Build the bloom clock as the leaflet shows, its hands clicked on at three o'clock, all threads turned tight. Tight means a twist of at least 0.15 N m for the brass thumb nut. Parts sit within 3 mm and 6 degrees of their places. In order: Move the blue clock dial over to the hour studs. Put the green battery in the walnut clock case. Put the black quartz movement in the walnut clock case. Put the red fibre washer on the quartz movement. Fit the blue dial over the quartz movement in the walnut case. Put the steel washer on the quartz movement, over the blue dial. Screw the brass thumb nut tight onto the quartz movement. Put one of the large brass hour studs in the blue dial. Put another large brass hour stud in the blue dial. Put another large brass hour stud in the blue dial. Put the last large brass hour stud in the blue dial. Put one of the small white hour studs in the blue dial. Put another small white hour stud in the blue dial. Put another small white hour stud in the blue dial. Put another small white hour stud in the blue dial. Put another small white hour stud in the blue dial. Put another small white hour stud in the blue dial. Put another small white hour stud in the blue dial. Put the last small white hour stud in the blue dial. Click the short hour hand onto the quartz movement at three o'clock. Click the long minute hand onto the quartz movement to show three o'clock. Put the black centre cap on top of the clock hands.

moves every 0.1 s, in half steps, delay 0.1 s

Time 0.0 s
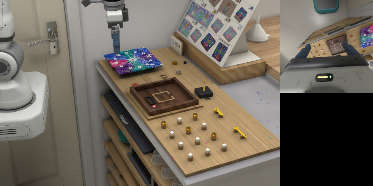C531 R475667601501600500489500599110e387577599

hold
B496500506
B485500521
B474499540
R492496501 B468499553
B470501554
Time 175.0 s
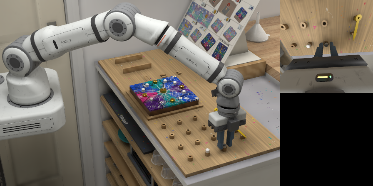C531 R562736550500600500592500539018e483637577

hold
R500496500
R498476502
R497454508
R487440531
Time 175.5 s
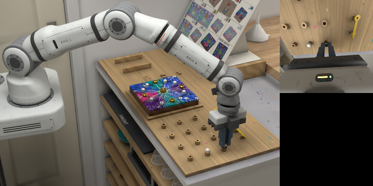C531 R562733550500600500592500539012e482636577

R475442558
R461460588
R451484609
R448498617
R448500619
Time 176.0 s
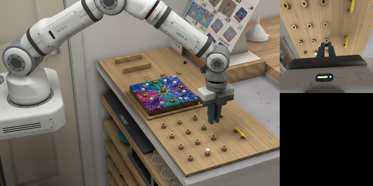C531 R554723570501600500592500539012e475620586

R448498617
R448500617
R448500617
R450500617
R453502606
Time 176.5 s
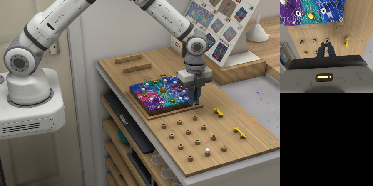C531 R540723601501600500592500539012e468608602

R460508594
R470514569
R480516548
R490512523
R497504508
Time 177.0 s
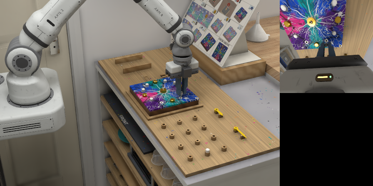C531 R532726620500600500592500539012e464604613

hold
hold
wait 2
R500504500
R500508500
R500510500
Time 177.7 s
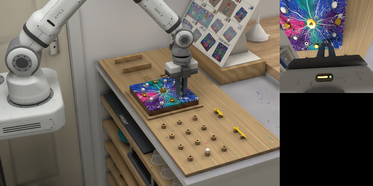C531 R532727621500600500592500539012e464605613

R500508500
R500508500
R500508500
R500508500
R500508500
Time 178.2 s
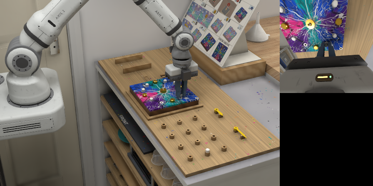C531 R532729621500600500592500539012e465606613

R500508500
R500508500
hold
hold
R500500500500500500513
hold
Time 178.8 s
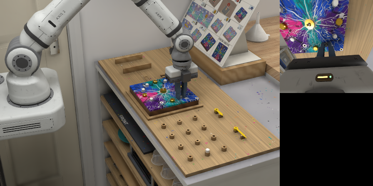C531 R532731621500600500592500539012e466607613

hold
hold
R500496498
R501482490
R504466476
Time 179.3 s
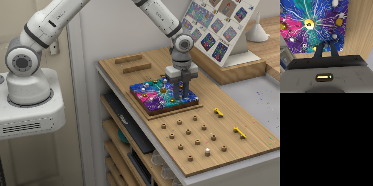C531 R532731620500600500592500539025e466607613

R511466445
R519478414
R525490389
R526496379
R523500376
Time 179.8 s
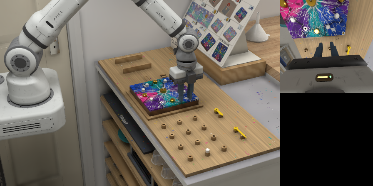C531 R536725604500600500592500539025e465605605

R525500375
R525500375
R525502377
R525508377
R524518381
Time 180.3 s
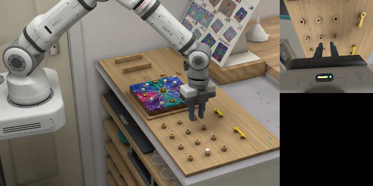C531 R542725572500600500592500539025e469611589

R521534394
R517544414
R513544439
R509536461
R504520482
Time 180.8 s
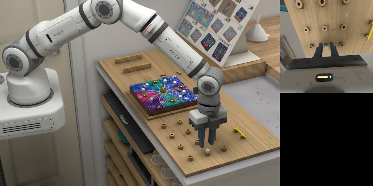C531 R547733547500600500592500539025e474624575

R501508494
hold
hold
hold
R500498500500500500475
hold
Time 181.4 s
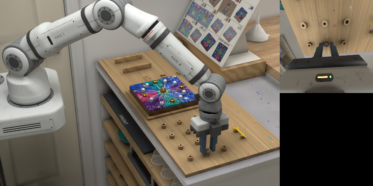C531 R548736544500600500592500539025e476626573

hold
hold
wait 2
R498488500
R498466502
R491446517
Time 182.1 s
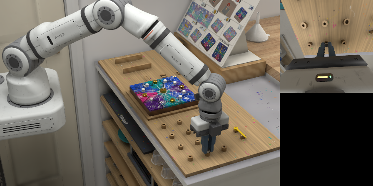C531 R548735544500600500592500539012e475626573

R478438544
R462450574
R450474599
R446494613
R444500617
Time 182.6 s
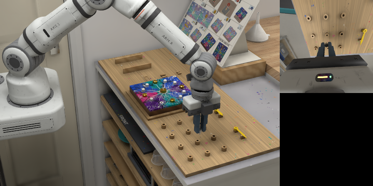C531 R541723558501600500592500539012e468612582

R444498615
R442498613
R442500613
R444500615
R447502609
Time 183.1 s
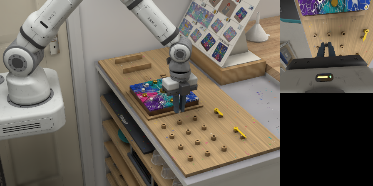C531 R527723588501600500592500539012e459600597

R450504599
R459510580
R471516559
R483516536
hold
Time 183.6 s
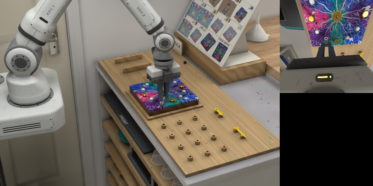C531 R515725611500600500592500539012e454596608

hold
hold
R500500500
hold
hold
hold
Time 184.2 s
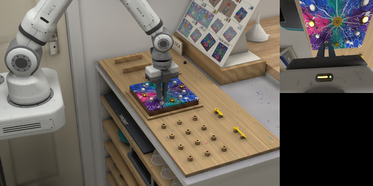C531 R514727613500600500592500539012e455596609

hold
R500504500
R500508500
R500510500
R500510500
R500510500
R500512500
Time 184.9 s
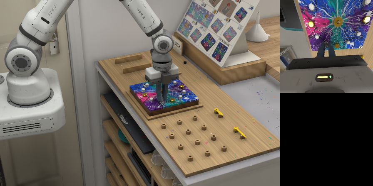C531 R514728613500600500592500539012e456597609

R500512500
R500508500
R500504500
hold
hold
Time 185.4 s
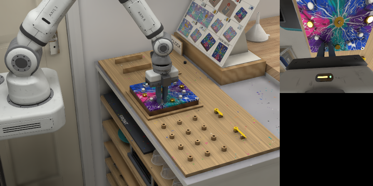C531 R514731613500600500592500539012e457598610

hold
R500500500500500500516
hold
hold
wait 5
R504488500
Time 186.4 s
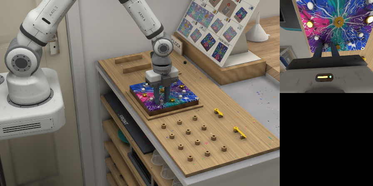C531 R514731613500600500592500539028e457599610

R510468497
R534458495
R565464490
R597478488
R617490484
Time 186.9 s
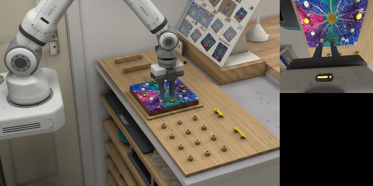C531 R521724612500600500592500539028e457598609

R623502483
R623510481
R615522484
R599536485
R575542489
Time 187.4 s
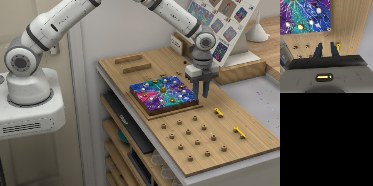C531 R552725608499600500592500539028e474615607

R554540493
R530528495
hold
R502502500
hold
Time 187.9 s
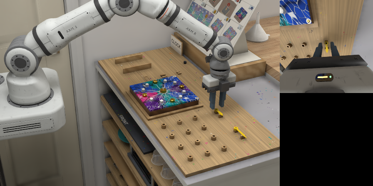C531 R564733606500600500592500539028e483628606

hold
hold
hold
hold
R500514498
R500526498500502500500
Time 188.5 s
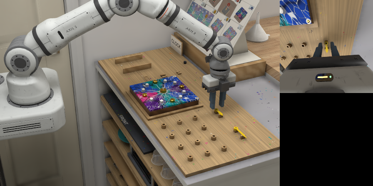C531 R564733606500600500592500539028e483628606

R498522498
hold
R498500500
hold
R500500500500500500472
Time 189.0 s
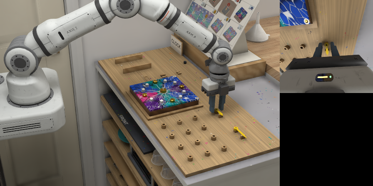C531 R564737606500600500592500538028e484630606

hold
hold
R500500500
hold
hold
R498496502
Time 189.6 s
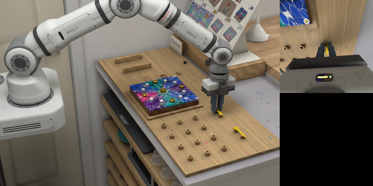C531 R564737606500600500592500538014e484630606

R492480505
R479462512
R452452526
R423456543
R402464555
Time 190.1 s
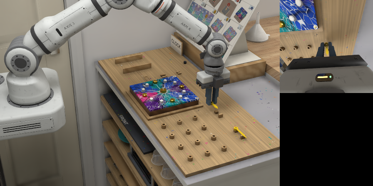C531 R557729610501600500592499538014e480623607

R393468559500498502500
R389470560
R391472560
R399476557500498500500
R410480550
